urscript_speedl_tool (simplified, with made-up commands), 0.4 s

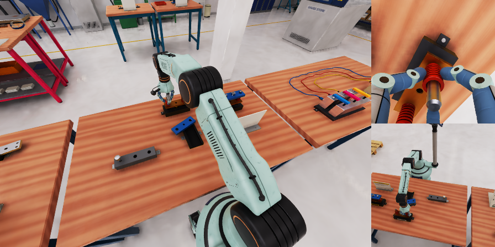R -112 560 623, 0 100 0, -34 0 94, 23, tips 0 -20 146, 17 10 146, -17 10 146. Base. Head -20 52. Camera 658, 0 78 62, 100 0 0

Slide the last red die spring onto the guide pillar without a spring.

speedl(in_tool([0.000, 0.000, 0.000, 0.00, 0.00, 0.00]), a=5)
rq_move(184)
set_thumb([0.000, -0.034, 0.005])
set_index([0.034, 0.020, 0.006])
set_middle([-0.035, 0.021, 0.006])
set_base([0.000, 0.000, 0.000])
set_head([0.00, 0.00])
